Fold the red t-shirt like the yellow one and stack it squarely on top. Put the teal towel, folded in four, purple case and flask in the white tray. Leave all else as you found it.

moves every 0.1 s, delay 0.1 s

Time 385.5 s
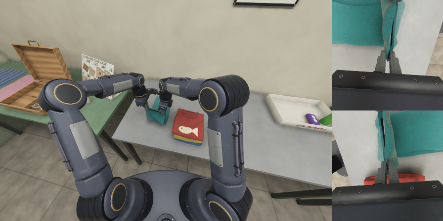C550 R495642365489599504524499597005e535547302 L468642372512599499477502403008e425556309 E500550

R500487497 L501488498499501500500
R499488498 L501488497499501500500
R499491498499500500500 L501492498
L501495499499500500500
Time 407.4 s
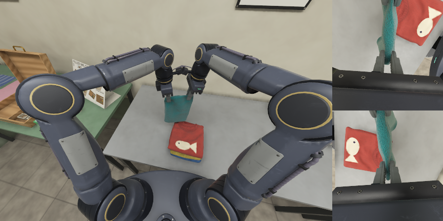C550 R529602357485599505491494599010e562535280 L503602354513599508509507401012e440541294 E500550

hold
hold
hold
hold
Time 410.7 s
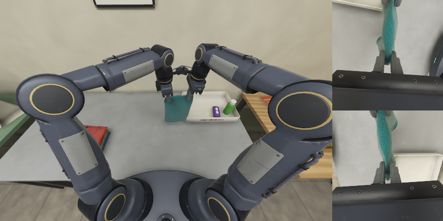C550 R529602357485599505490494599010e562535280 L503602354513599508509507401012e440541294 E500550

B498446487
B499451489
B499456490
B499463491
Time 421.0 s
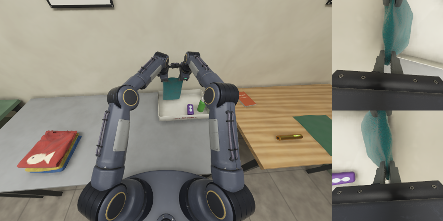C550 R525621427483588545494453588009e548567322 L499620424511587547507547412012e460573325 E500550

hold
L499499498
hold
hold
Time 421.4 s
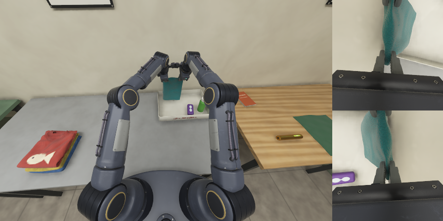C550 R525621427483588545493453588009e548567322 L499621424510587547507547412012e460572325 E500550

hold
hold
hold
hold
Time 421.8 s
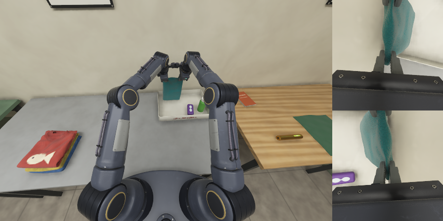C550 R525621427482588545494453588009e548567322 L499621424511587547507547412012e460572325 E500550

hold
hold
hold
hold
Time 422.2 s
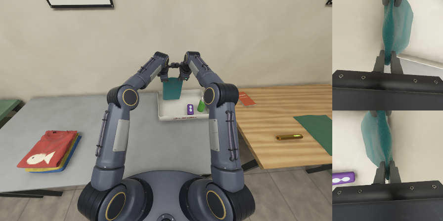C550 R525621427483588545494453588009e548567322 L499621424511587547507547412012e460572325 E500550

hold
hold
hold
hold
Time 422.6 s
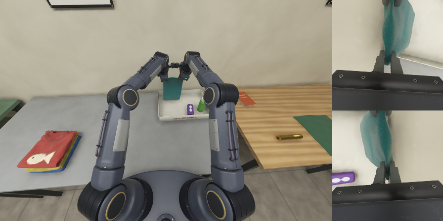C550 R525621427483588545494453588009e548567322 L499621424511587547507547412012e460572325 E500550

hold
hold
hold
hold
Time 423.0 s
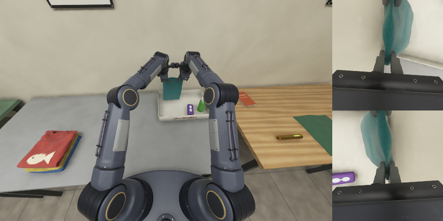C550 R525621427483588545494453588009e548567322 L499621424511587547507547412012e460572325 E500550

hold
hold
hold
hold
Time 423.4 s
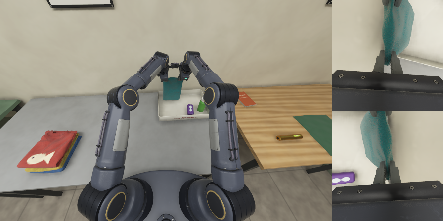C550 R525621427483588545494453588009e548567322 L499621424511587547507547412012e460572325 E500550

hold
hold
hold
R500501501501500499500 L499501501501500500500
R500503503502500499500 L499503503502500500500
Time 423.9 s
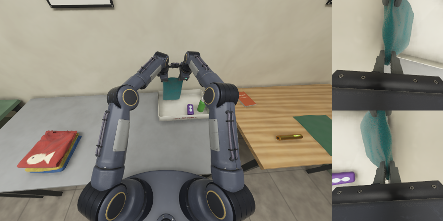C550 R525621427483588545493453588009e548568322 L499621424511587548507547412012e460573325 E500550

R499506507503500500500 L499507507502500501500
R499508510503500500500 L499509510503500501500
R500508511503500500500 L499508511503500500500
R499505510503500500500 L498505510503500500500
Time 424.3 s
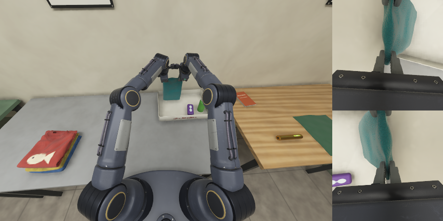C550 R525624430483586548493451587009e547572325 L499624428510586550507550413012e461577327 E500550

R499502508503500500500 L499502508503500500500
R500501507503500500500 L499502507
R500502504 L499502504502500500500
R500503501 L500503501
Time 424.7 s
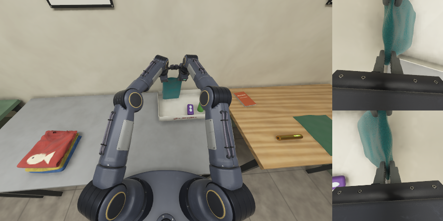C550 R525625434483584551493448585009e546575327 L499626432510585552507552415012e463580328 E500550

R500504497 L500503497
R500506494500500500500 L500505493500500500500
R501506491499500500500 L500506491499500500500
R501506488498500500500 L500507489498500500500
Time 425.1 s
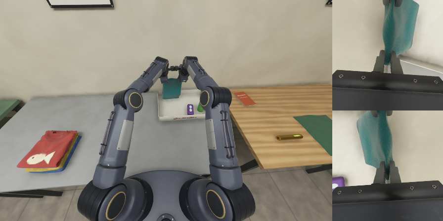C550 R525628433483585550493448585009e547573326 L499628431510584553507552415012e461578328 E500550

R501507484497500500500 L501508484496500500500
R501508480495500499500 L501507479495500500500
R502509476494500499500 L501508475495500500500
R502509473494500500500 L501509473494500499500e488490496
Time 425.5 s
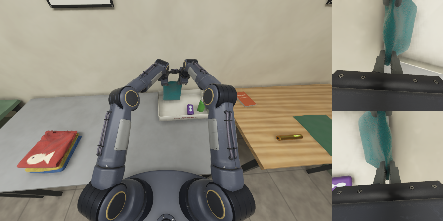C550 R525631427483587545493453588009e549568322 L500631424510587548507547412012e458573325 E500550

R502510474495500500500 L501510474494500499500
R501510476495500499500 L501511476494500500500
R502512477494500499500 L502512477495500500500
R502512478495500499500e499494496 L502513478495500500500
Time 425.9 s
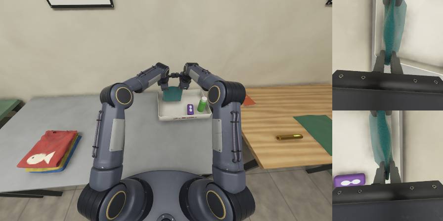C550 R526636417484591539493459591009e551562319 L500636414510591541507540409012e454569323 E500550

R502514478495500500500e499495497 L501513478495500499500
R501514480495500500500 L501514479495500500500
R502515481495500499500 L501515481496500500500
R502516481495500499500 L501516481495500500500
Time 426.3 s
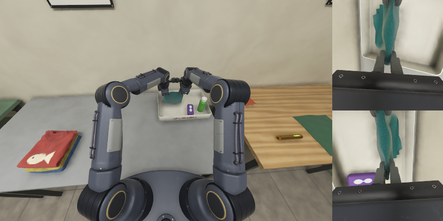C550 R527642408484593533493466594009e551560317 L501642406511593535508534406012e452567322 E500550

R501516482496500500500 L500516482495500499500
R501517482496500500500 L501517483496500499500
R502518484496500499500 L501519484496500500500
R502520484495500499500 L501520484496500500500
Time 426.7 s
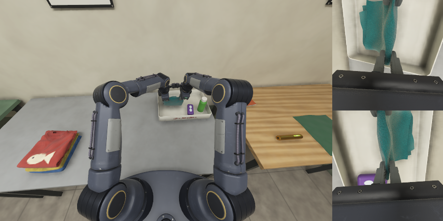C550 R527650401484595527493471596009e552559316 L501650399512595529508529405012e451567322 E500550

R501521485495500500500 L501521485495500500500
R501520487496500500500 L500520487496501500500
R501518489497500500500 L500518489497501500500
R501517490497500499500 L500516490497500500500
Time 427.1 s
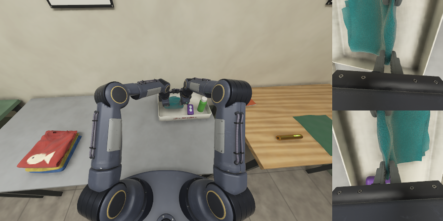C550 R528658396485596521492477597009e552561318 L502659394512596524507523403012e451569324 E500550

R501516491497500499500 L500515491497500500500
R501514492 L500514492498500500500
R500512493498500500500 L500513493498500499500
R500510495498500500500 L500510495
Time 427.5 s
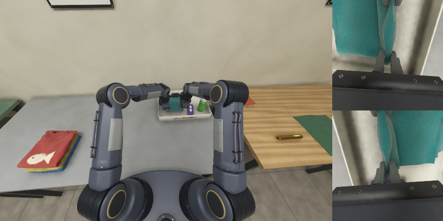C550 R528665393485597518492480598009e552563319 L502665390512597520508519402012e451571325 E500550

R500507497 L500506497499500500500
R501503498 L500503498
L500501498
hold
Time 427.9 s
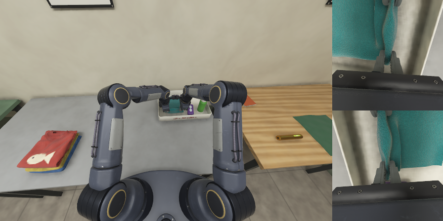C550 R528668392485597517492482598009e552564320 L502668390512597519508518402012e452572326 E500550

R500499499
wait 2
R500500499499500500500
R500501499 L499500499499500500500
R500502499 L499501500
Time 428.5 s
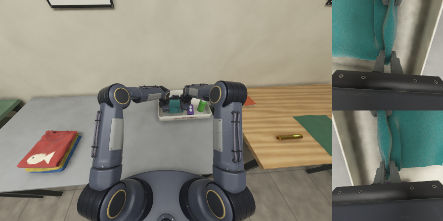C550 R528668392485598516492482598009e552565320 L502668390512597519508518402012e452572326 E500550

R500502499 L500502500
R500502499 L500502499
R500502498499500500507 L500502499500500500504
L499501498499500500500
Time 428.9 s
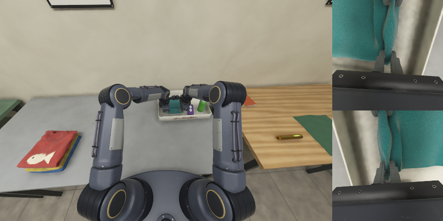C550 R528669392485598516492483598009e552565321 L502669390512598518508517402012e452573326 E500550

R500500498499500500510 L499500498499500500510
R500499497499500500505 L500500497
R500499496499500500507 L500499496
R500498495 L500498496499500500497
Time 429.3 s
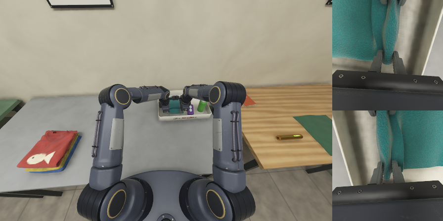C550 R528670391485598515492484598019e552565321 L502670389512598517508516402022e452573326 E500550

R500498495500500500509 L500498496499500500506
R500498495 L501499495
R500499495499500499503 L501499494500500499509
R500498494 L500497494499500499500
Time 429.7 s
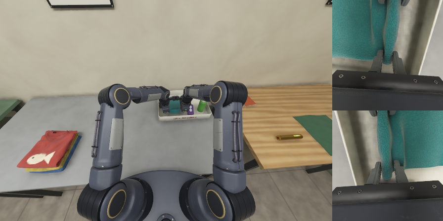C550 R528669389485598514492484598031e552564320 L502669388512598516508515402031e451572326 E500550

R500497494499500500500 L500497493498500500500
R501495493498500500500 L500495493498500500500
R501493492497500500503 L501494492498500500503
R500491492498500500500 L500491493498500500500
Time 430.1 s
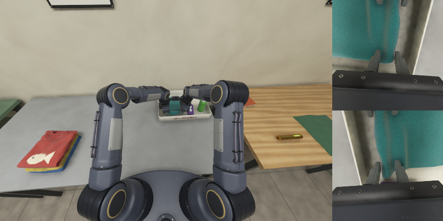C550 R529668387485598512492487599034e552563319 L502668385513598514508513401034e450571325 E500550

R500489493498500500500 L501489493498500500500
R500485494498500500500 L500485494498500500500
R500482495498500500504 L500482494497500500505
R500480496498500499500 L500480496
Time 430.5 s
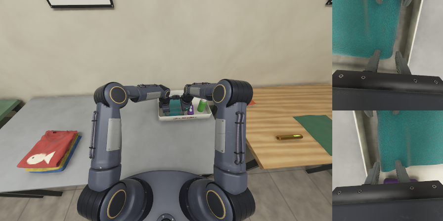C550 R529663384485599509492490599038e553559316 L503663383513599511508510401039e449568323 E500550

R500479498498500499504 L499479498499500500503
R500477499 L497477499
R501476499499500500504 L495476499499500500504
R501474499e499493493 L494474499
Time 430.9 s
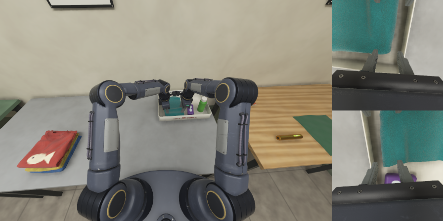C550 R529654384486599506492492599046e554556313 L502654382513599509508508401046e448564321 E500550

R502473500499500500503e498493493 L492472499499500499503
R501473500 L492474499
R501477500 L492477500499500500500
R501483500 L495484500
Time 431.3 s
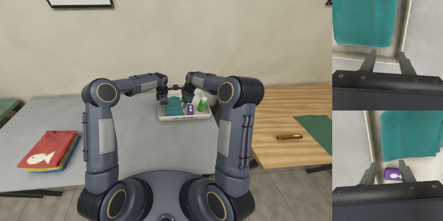C550 R529643384486599505492493599049e553553310 L499643382514599508508507401049e445561318 E500550

R501489500 L497489500
hold
R500498499 L499498498
hold
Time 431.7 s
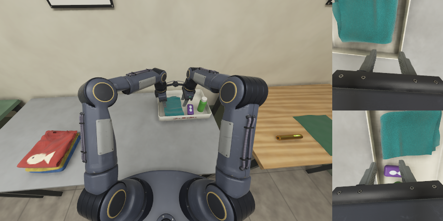C550 R530639384486599505492494599049e554552310 L498640383514599507508506401049e445560317 E500550

L500499499
R500499498500500500503 L500499499500500500503
R500496497 L499496497
R500492494500500500511 L498492494500500500511
R501485489 L495485489
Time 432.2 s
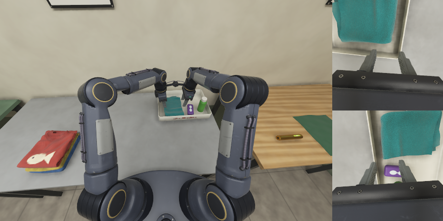C550 R530639384486599505492494599058e554551309 L497639382514599507508506401049e444559316 E500550

R501479485500500500510 L493478484500500500515
R502474480 L490474479
R503472477500500500509 L487473476500500500509
R504475475 L484476475
